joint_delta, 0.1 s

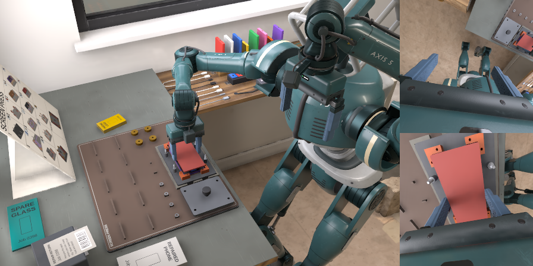R joints 75 59 -73 120 -95 97 -20, 390 -238 56, 0 0 -100, -98 18 0, 72. L joints 157 32 -113 83 143 -112 50, 347 177 436, 0 0 -100, 0 -100 0, 110. Torso joints 353. Base. Camera 879 600 936, -42 -65 -64, -83 55 -2

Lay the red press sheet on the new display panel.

R497500498497498496500497 L500500500501500500500500 B500500500
